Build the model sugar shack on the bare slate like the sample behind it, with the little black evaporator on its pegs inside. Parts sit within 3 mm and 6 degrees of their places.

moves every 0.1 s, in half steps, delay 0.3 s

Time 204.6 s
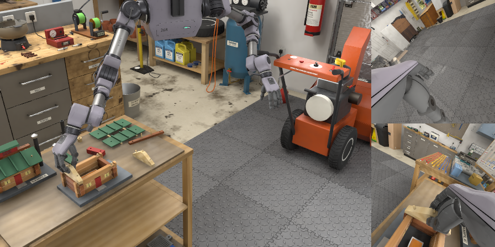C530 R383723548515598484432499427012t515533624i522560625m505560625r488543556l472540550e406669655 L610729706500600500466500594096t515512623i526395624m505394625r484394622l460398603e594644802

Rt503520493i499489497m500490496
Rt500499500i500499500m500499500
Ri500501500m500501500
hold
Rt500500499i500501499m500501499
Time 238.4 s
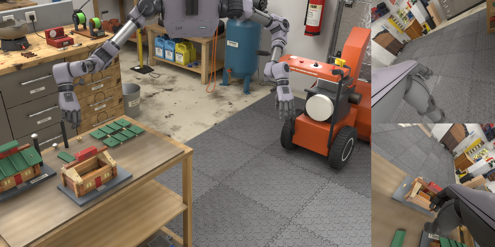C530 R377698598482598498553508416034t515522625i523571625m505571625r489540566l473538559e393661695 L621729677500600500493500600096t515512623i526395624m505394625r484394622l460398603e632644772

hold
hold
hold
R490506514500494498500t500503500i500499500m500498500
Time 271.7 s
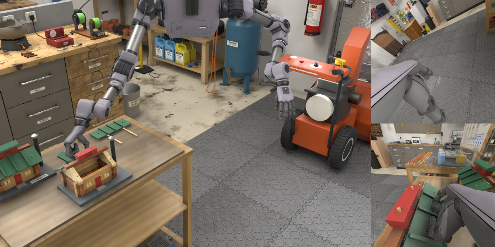C530 R387726571534584458419504442008t516530608i522562609m505544568r488541560l473538555e422672681 L621729676500600500493500600096t515512623i526395624m505394625r484394622l460398603e632644772

R492480506m500500502
R490460508t500501500
R492440506
R496426502
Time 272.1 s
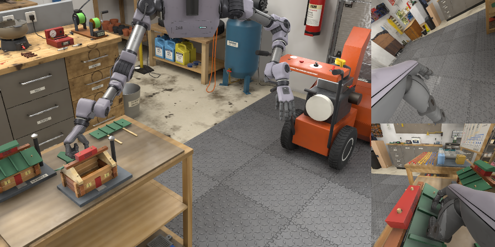C530 R387725571534584458419504442007t515530608i522562609m505543573r489540566l473538559e421672681 L621729676500600500493500600096t515512623i526395624m505394625r484394622l460398603e632644772

R498422500
R498432502
R500450502
R500470500
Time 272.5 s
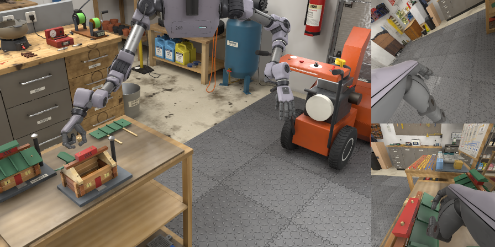C530 R385714572534584458419504442007t515531608i522562609m505544574r489540566l473538559e417673685 L621729676500600500494500600096t515512623i526395624m505394625r484394622l460398603e632644772

R500488500
hold
hold
hold
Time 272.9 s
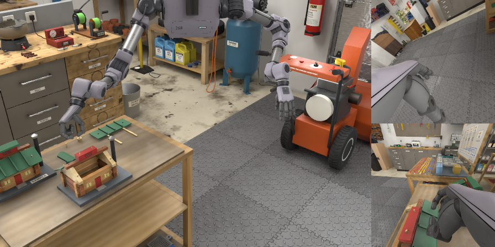C530 R385702573534584458419504442007t515531608i522562609m505544574r489540566l473538559e414672686 L621729676500600500494500600096t515512623i526395624m505394625r484394622l460398603e632644772

L500498500
R500502500e502494500 L500492500e500492500
Re504486500 L500484500e498486500
Re506478500 L500478500e498480502
Re508474498 L500472500e498472500
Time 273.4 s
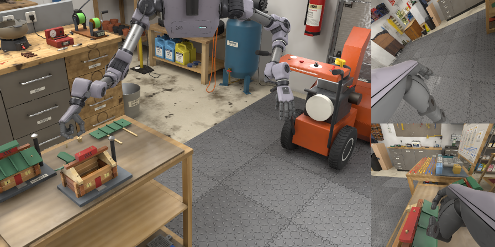C530 R385702573534584458419504442007t515531608i522562609m505544574r489540566l473538559e414672686 L621729676500600500493500600096t515512623i526395624m505394625r484394622l460398603e633643772

R500502500e510468498 L500466500e500466500
Re510464498 L500462500e500462500
Re510462496 L500460500e500458500
Re512462496 L500460500e500460500
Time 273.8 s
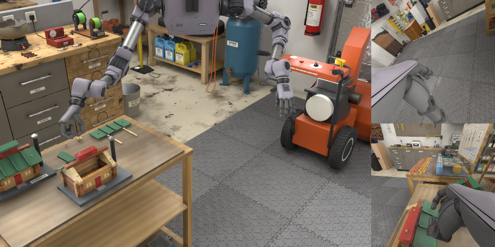C530 R385703573534584458419504442007t515531608i522562609m505544574r489540566l473538559e415668686 L621725676500600500494500600096t515512623i526395624m505394625r484394622l460398603e633639772

Re512462494 L500462500e498462502
Re510464494 L500466500e498466502
R500498500e508468494 L500470500e498470500
Re506476496 L500476500e500476500
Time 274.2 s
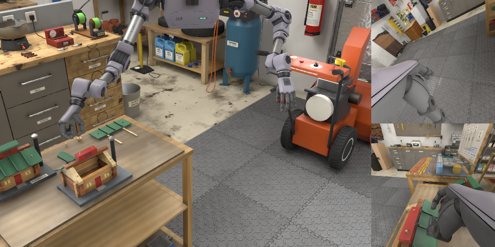C530 R385703573534584458419504442007t515531608i522562609m505544574r489540566l473538559e417660685 L621716676500600500493500600096t515512623i526395624m505394625r484394622l460398603e633630772

L500484500e500484500
Le500492500
hold
hold
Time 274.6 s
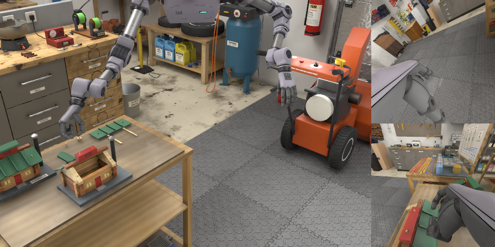C530 R385702573534584458419504442007t515531608i522562609m505544574r489540566l473538559e419653684 L621710676500600500494500600096t515512623i526395624m505394625r484394622l460398603e632624772

hold
hold
B503495507
B510484521
L498500498 B519472537
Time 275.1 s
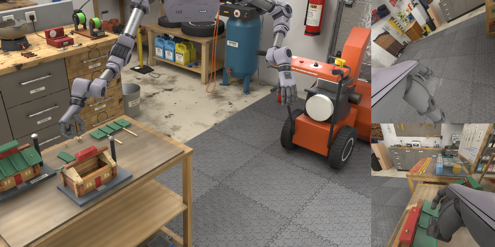C530 R385702573534584458419504442007t515531608i522562609m505544574r489540566l473538559e419652683 L621709676500600500493500600096t515512623i526395624m505394625r484394622l460398603e632623772

B527463550
B533455561
B535452566
B535453565
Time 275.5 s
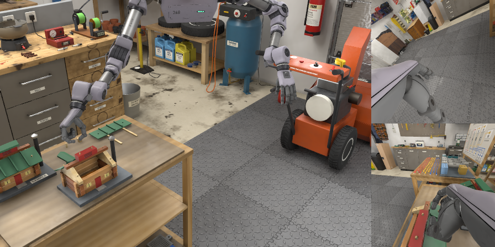C530 R390703562536584460422504438007t515531608i522562609m505544574r489540566l473538559e417652674 L619709679500600500488500599096t515512623i526395624m505394625r484394622l460398603e625623775

B531457559
B526464549
B518474535
B509487519
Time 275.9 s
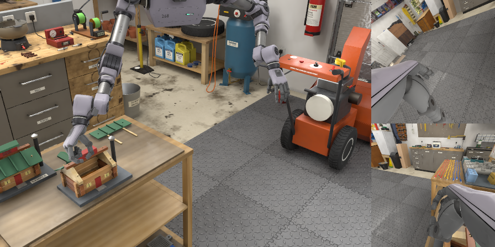C530 R404702531542584466433504426007t515531608i522562609m505544574r489540566l473538559e414652643 L612709684500600500472500596096t515512623i526395624m505394625r484394622l460398603e600623780

hold
hold
hold
hold
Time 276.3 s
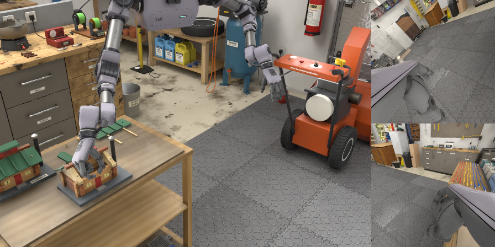C530 R421702508546584472444504417007t515531608i522562609m505544574r489540566l473538559e414652624 L606709687500600500459500591096t515512623i526395624m505394625r484394622l460398603e584623781

hold
hold
R495498520
R487496544
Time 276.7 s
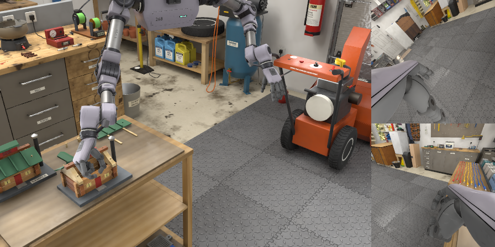C530 R421702509546584472444504417007t515531608i522562609m505544574r489540566l473538559e415652625 L606709688500600500459500591096t515512623i526395624m505394625r484394622l460398603e584623782

R480500575
R479498593502502502500
R479500601502502504500
R477504605502504504500
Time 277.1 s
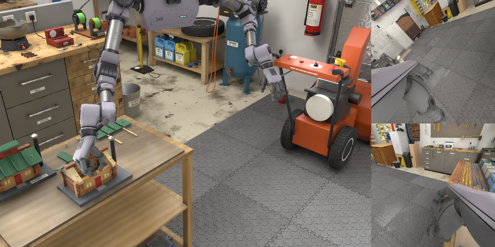C530 R420702512546584472444504417007t515531608i522562609m505544574r489540566l473538559e411655630 L606709687500600500459500591096t515512623i526395624m505394625r484394622l460398603e584623781

R479510605504504506500
R479512607504504506500
R481514607504504506500
R481518607506506508500
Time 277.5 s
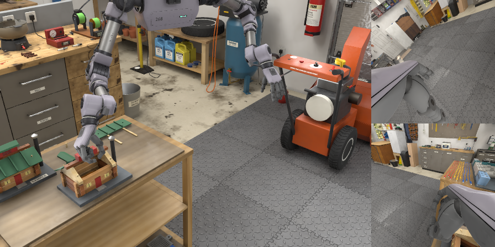C530 R415702534543586472442503419007t515531608i522562609m505544574r489540566l473538559e396662649 L606709688500600500459500591096t515512623i526395624m505394625r484394622l460398603e584623781

R483520603506506508500
R483524603504506508500
R483526603504506508500
R485528603506506508500
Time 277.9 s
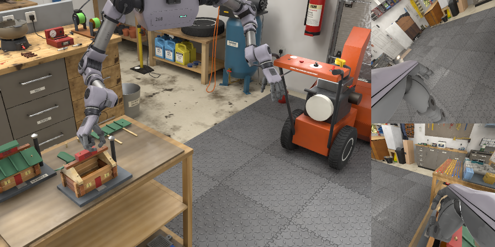C530 R411705557537589473438502421007t515531608i522562609m505544574r489540566l473538559e384661668 L606709688500600500459500591096t515512623i526395624m505394625r484394622l460398603e584623781

R487530600506506508500
R487532600506506508500
R487532600506506510500
R487534600506506510500
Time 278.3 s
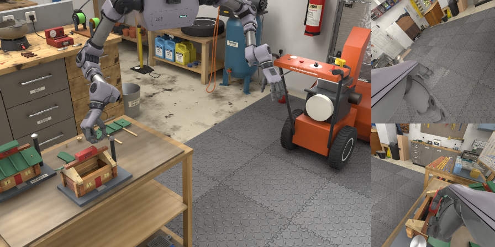C530 R408709576531591474435501424007t515531608i522562609m505544574r489540566l473538559e378658686 L606709688500600500459500591096t515512623i526395624m505394625r484394622l460398603e584623781

R489536598506506508500
R489538600508506510500
R491536598508506510500
R493538600508508510500
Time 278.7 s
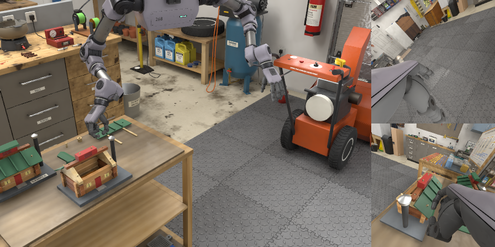C530 R404717600523595477431499428007t515531608i522562609m505544574r489540566l473538559e379655704 L606709688500600500459500591096t515512623i526395624m505394625r484394622l460398603e584623781

R491540602506508508500
R493538598506506508500
R491538598508506510500
R493538598508508510500
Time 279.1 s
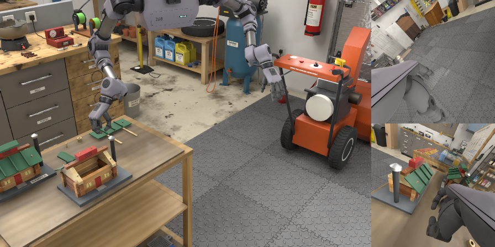C530 R402725622515597481427498431007t515531608i522562609m505544574r489540566l473538559e386652721 L606709688500600500459500591096t515512623i526395624m505394625r484394622l460398603e584623781

R493538598508508510500
R493538600508508510500
R493536598508508508500
R493534594508508508500
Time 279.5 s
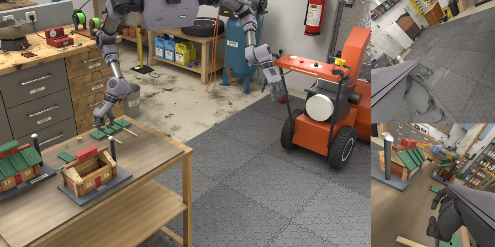C530 R400732640508599485425496434007t515531608i522562609m505544574r489540566l473538559e395646734 L606709688500600500459500591096t515512623i526395624m505394625r484394622l460398603e584623781

R493530584508506508500
R494526570508506508500
R496522550506504506500
R497520532504502504500
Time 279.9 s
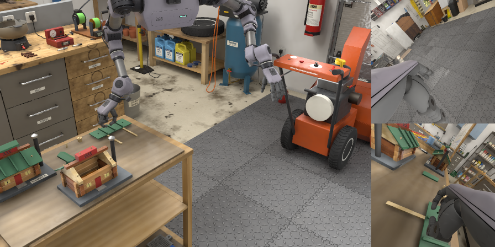C530 R398741664500600491421495440007t515531608i522562609m505544574r489540566l473538559e402641742 L606709688500600500459500591096t515512623i526395624m505394625r484394622l460398603e584623781

R498514514
R500508504
hold
hold
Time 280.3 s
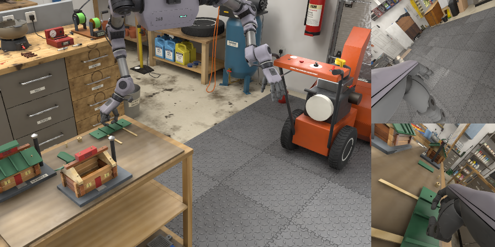C530 R397745675495600495419493441007t515531608i522562609m505544574r489540566l473538559e405640745 L606709688500600500459500591096t515512623i526395624m505394625r484394622l460398603e584623781

hold
R500506498
R500514498
R500518498
R500518500
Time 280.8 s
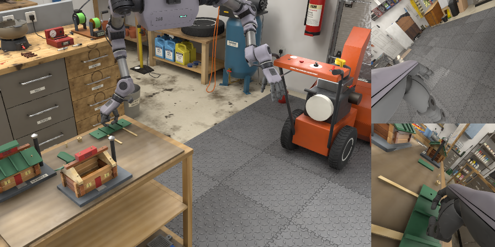C530 R397747677495600496419494442007t515531608i522562609m505544574r489540566l473538559e405640745 L606709688500600500459500591096t515512623i526395624m505394625r484394622l460398603e584623781

R500512500
hold
hold
Rt500501500i500499500
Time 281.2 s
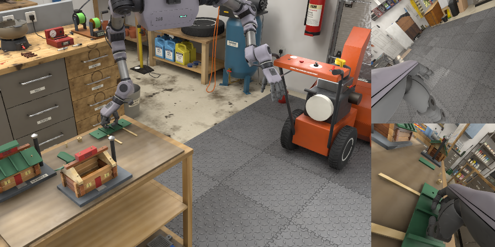C530 R397750676495600496419494442007t515531608i522562609m505544574r489540566l473538559e405642743 L606709688500600500459500591096t515512623i526395624m505394625r484394622l460398603e584623781

Rt500504500i499495500
hold
Rt500504500i499495500
Rt500503500i499495500
Ri499495500
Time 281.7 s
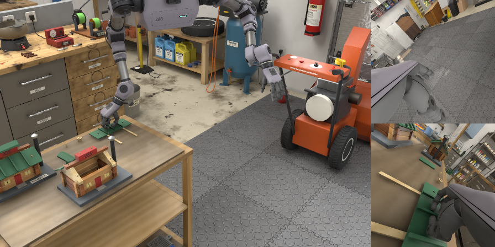C530 R397751676495600496419494442003t515533608i522559610m505544574r489540566l473538559e405643743 L606709688500600500459500591096t515512623i526395624m505394625r484394622l460398603e584623781

Rt500503500i499495500
Rt501502499i500497498
Rt502511493i499490492m500500497r500500498l500500498
R500500500t504519488i499483486r500500497
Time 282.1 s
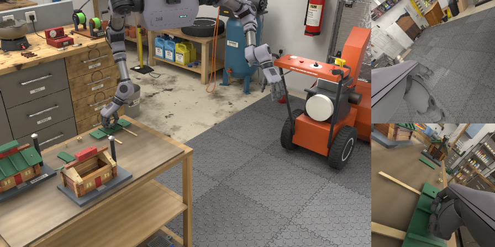C530 R397751676495600496419494442000t515536608i521554610m505544574r489540566l473538559e405643743 L606709688500600500459500591096t515512623i526395624m505394625r484394622l460398603e584623781

R500498496t504522486i499481484m500500497l500500497
R499490484i499480485m500500497r500500497
R499478466m500500497r500500497l500500498
R498466442t504522486m500500497l500500498
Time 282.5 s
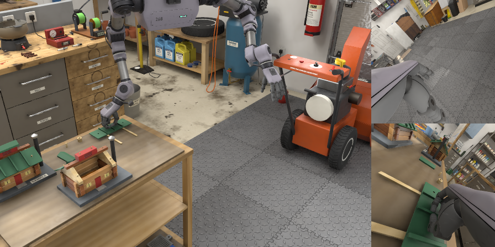C530 R397751676495600496419494442000t515537608i521553609m505544572r489540564l473538557e405643743 L606709688500600500459500591096t515512623i526395624m505394625r484394622l460398603e584623781

R500454422500500502500m500500497r500500497l500500498
R503448412
R507444412i498480484m500500497r500501497l500501498
R509442410500500502500
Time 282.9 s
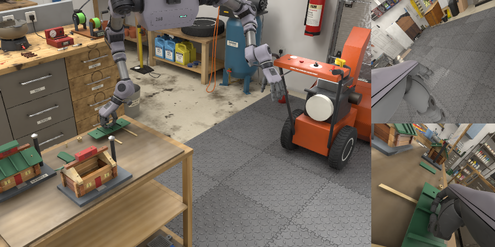C530 R397745667495600496419494442000t515537608i521552609m505544568r489540560l473538555e404643742 L606709688500600500459500591096t515512623i526395624m505394625r484394622l460398603e584623781

R511440410m500500497r500501498l500501498
R513440410
R515440413
R515440413m500501499r500501499l500501499
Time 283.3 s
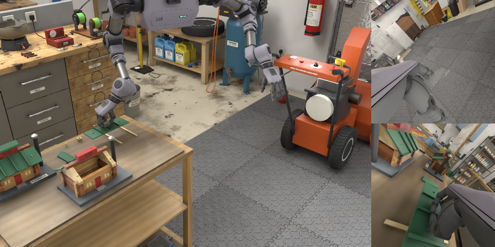C530 R398733648494600496419493442000t515537608i521552610m505544565r488541557l473538553e402648736 L606709688500600500459500591096t515512623i526395624m505394625r484394622l460398603e584623781

R517442411500500502500
R517444411
R519444409502500504500
R519446407504500506500
